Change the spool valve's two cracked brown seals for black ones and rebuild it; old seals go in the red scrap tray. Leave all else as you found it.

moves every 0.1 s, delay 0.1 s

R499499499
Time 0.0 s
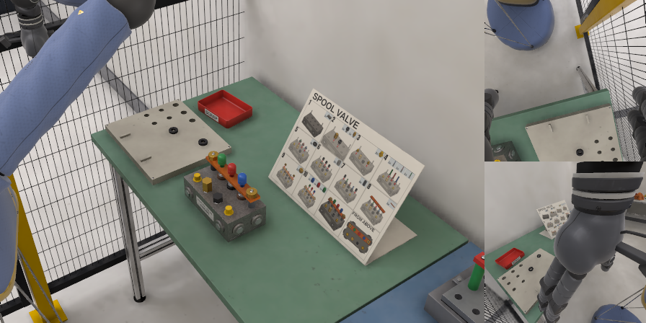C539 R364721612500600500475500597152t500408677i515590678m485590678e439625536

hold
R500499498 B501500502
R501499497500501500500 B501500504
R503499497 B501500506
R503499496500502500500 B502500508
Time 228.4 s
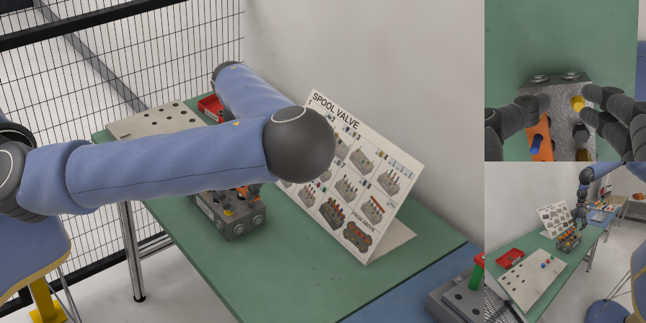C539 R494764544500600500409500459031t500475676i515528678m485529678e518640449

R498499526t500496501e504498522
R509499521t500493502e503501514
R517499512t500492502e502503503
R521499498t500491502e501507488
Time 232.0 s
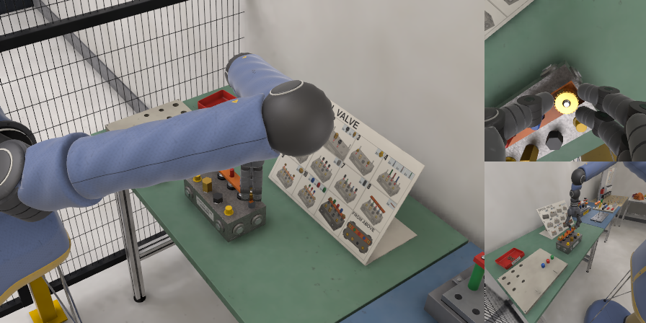C539 R504765552500600500494500400026t500475677i515524678m485524678e518637453

Rt500505500i500495500
Rt500501500i500495500m500499500
Rt500504498i500497499m500496498
Rt500512495i500492497m500490496
Rt500520492i500487495m500484494
hold
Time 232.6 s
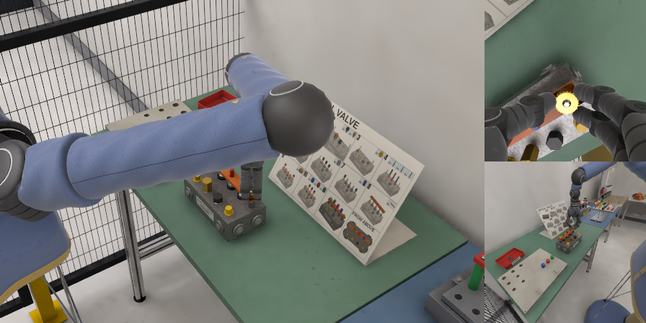C539 R504765552500600500493500400018t500478676i515519678m485520678e518637453

Rt500518493
Rt500520492i500485494m500483493
Rt500520491m500482493
hold
hold
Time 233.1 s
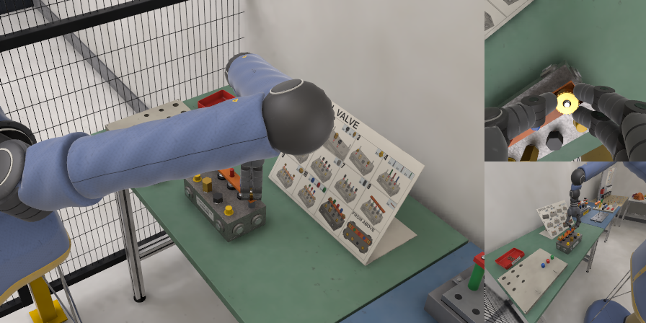C539 R504765553500600500494500400017t500479676i515519678m485520678e518637454

R499498500500517500500
R499498500501534500500e501506495
R499498499501540500500
R499498499500540500500t500517493i500489495m500485494
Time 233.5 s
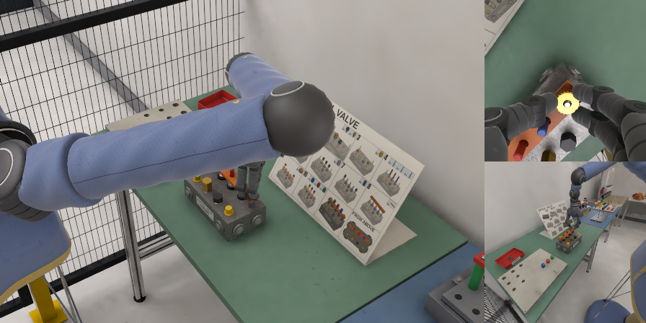C539 R504765553500600500455500411015t500480676i515517677m485519678e518638453

R499498499500539500500t500515494i500491496m500487495e502506497
R499498499500540500500t500517493i500490496m500485494
R499498499500540500500t500519492i500488495m500483493
R499498499500541500500t500520492m500481493e501506497
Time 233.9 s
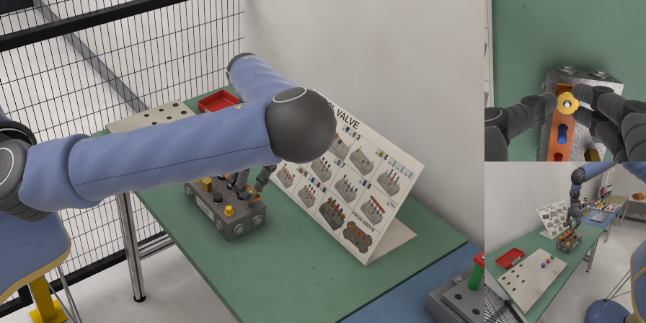C539 R505765552500600500413499451017t500479676i515516677m485522679e519641452

R499498500500540499500m500478492
R498498502500538499500i500493498m500474490
R498499503501525499500i500495499m500475491e501504498
hold
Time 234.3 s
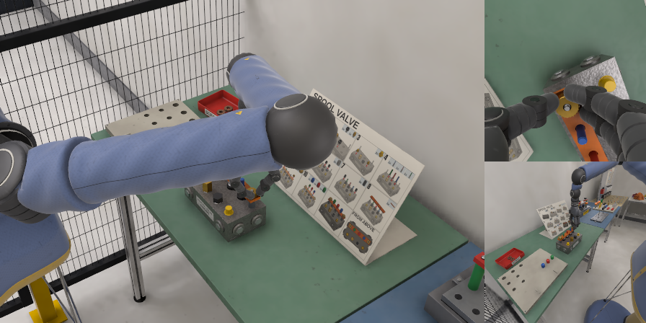C539 R505764550500600499400500497015t500481676i515507673m485531682e519642451

R499500505
hold
Rt500518492
Rt500512495i500504501m500476492
Rt500501499i500513504m500486495
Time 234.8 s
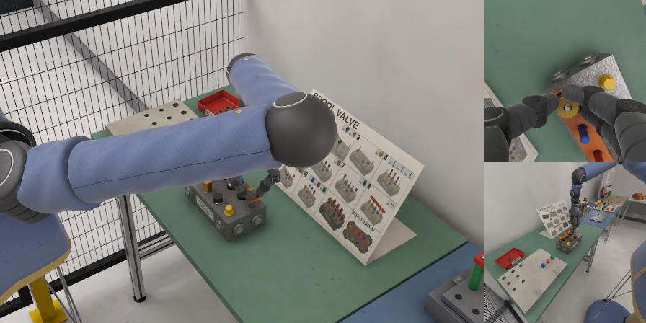C539 R505764550500600499400499497014t500481675i515506673m485531682e519641452

Rt500494501i500518505m500492496
Rt500493501i500520505m500492496
Rt500493501i500523506m500490496
R498499505501502500500t500496501i500526508m500488496
Rt500499500i500528508m500486495
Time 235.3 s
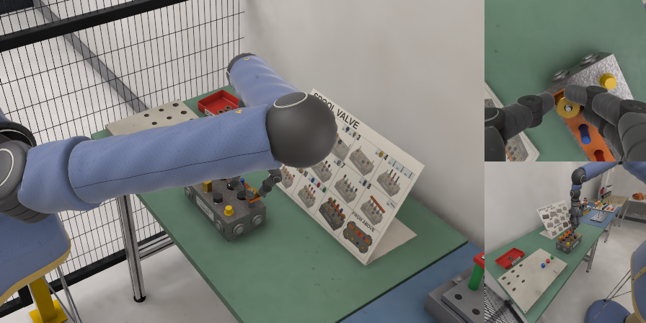C539 R505765550500600499400500498025t500474676i515509672m485533680e519641452

R499498504t500499500
R500492503t500499500i500500499m500486495
R500484504i500493498m500484495
R494477509501499499500m500491497
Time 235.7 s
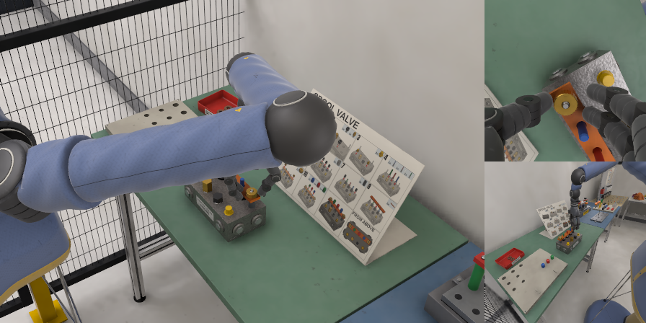C539 R504763552499600499400499499032t500473677i515533679m485524677e519640452

R486476515501497499500t500501500i500495499m500502502
R476483527500495500500t500503499i500498499e498485527
R470491537500493500500t500501500i500498500m500506502e499486543
R467496542500491500500e499488549
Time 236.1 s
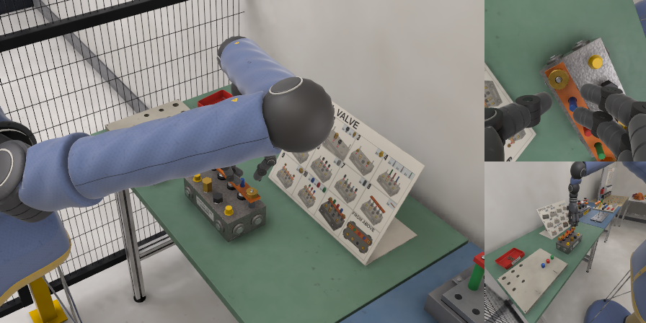C539 R498755561500600500400500494027t500474676i515526678m485522677e517633464

R466497541500491500500m500502501
R466496540500492500500
R467495541501492501500e495494547
R467498541501492501500e494495546
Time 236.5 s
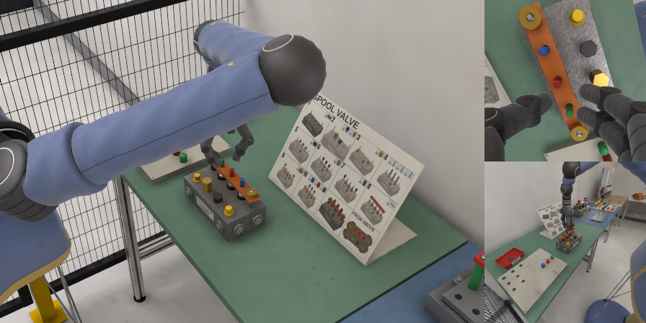C539 R484754578501600499402501481029t500474677i515525678m485525678e515629486

R466500541501492500500e493498548
R467506540500492500500e493502549
R468511540501491501500e492506549
R468517538501491501500e492510548
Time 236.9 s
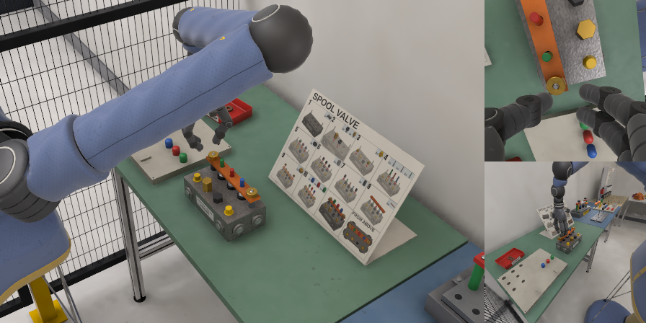C539 R470756596500600499405500469029t500474677i515525678m485525678e511628509

R470519537501492500500e491513548
R470520537501492500500e490515547
R469520538501492500500e488515547
R469521537501492500500e486516547
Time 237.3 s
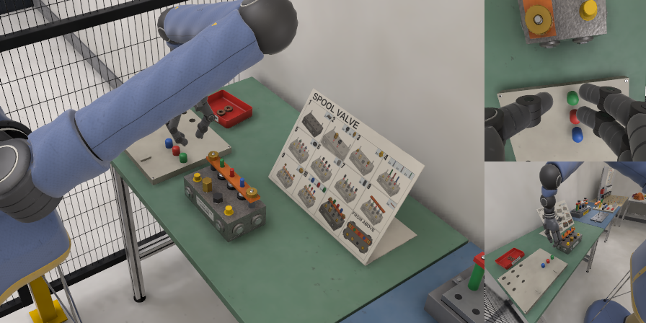C539 R457765613500600499409500457029t500474677i515525678m485525678e505633531

R470520536501492500500e485516544
R472518534501492500500e485516540
R475517530501493500500e485515535
R482512522501495500500
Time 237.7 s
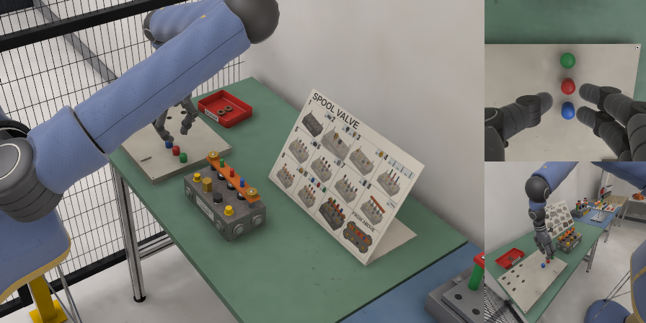C539 R445774628500600499415499447029t500474677i515525678m485525678e497638550

R489507513501497500500
R494502506
hold
hold
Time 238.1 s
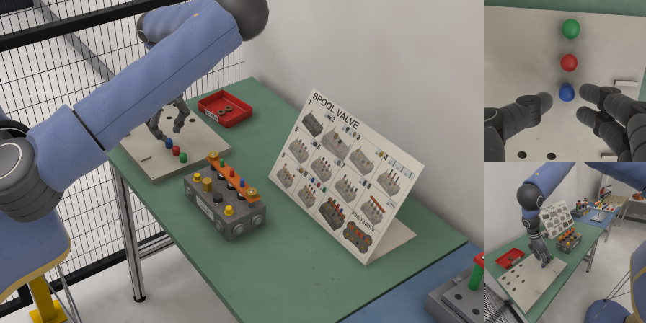C539 R441777634500600500417500444029t500474677i515525678m485525678e495640554

hold
R499504501
R499510501
R498517501
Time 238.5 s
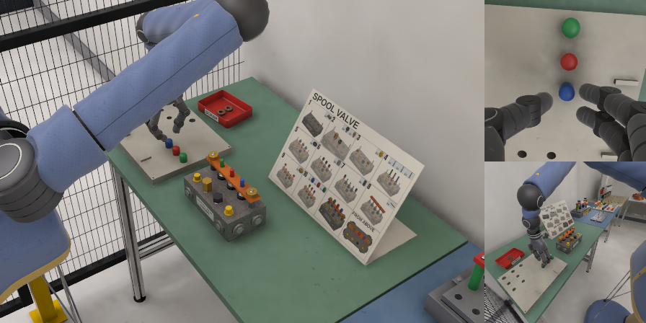C539 R441778634500600500417500444029t500474677i515525678m485525678e496642555

R498520501
R498518500
R499511500
R499504500
